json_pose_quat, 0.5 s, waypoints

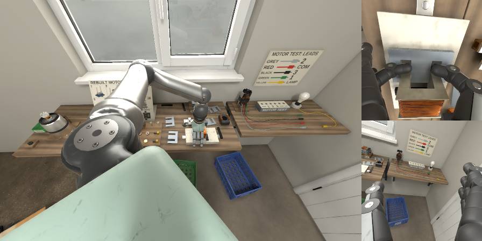R 472 -405 466, 75 65 -13, 65 -66 38, 126, tips 0 -75 145, 23 74 147, 0 74 147, -23 74 147. L 482 359 30, 3 5 -100, 61 79 6, 29, tips 0 24 130, 23 -84 143, 0 -23 130, -23 -86 142. Base. Head 50 47. Camera 104 60 680, 43 52 -74, 77 -64 0
{"right": {"position": [0.472, -0.405, 0.466], "rotation": [0.106, -0.638, -0.397, -0.651], "gripper": 0.126, "thumb": [0.000, -0.075, 0.145], "index": [0.023, 0.074, 0.147], "middle": [0.000, 0.074, 0.147], "ring": [-0.023, 0.074, 0.147]}, "left": {"position": [0.482, 0.359, 0.030], "rotation": [0.007, 0.320, 0.947, 0.028], "gripper": 0.029, "thumb": [0.000, 0.024, 0.130], "index": [0.023, -0.084, 0.143], "middle": [0.000, -0.023, 0.130], "ring": [-0.023, -0.086, 0.142]}, "base": [0.000, 0.000, 0.000], "head": [0.879, 0.828]}

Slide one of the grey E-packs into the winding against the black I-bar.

{"right": {"position": [0.472, -0.406, 0.466]}, "left": {"position": [0.459, 0.376, 0.041], "rotation": [0.001, 0.317, 0.949, 0.003], "gripper": 0.039, "thumb": [0.000, 0.029, 0.129], "index": [0.023, -0.099, 0.132], "middle": [0.000, -0.027, 0.130], "ring": [-0.023, -0.100, 0.132]}}
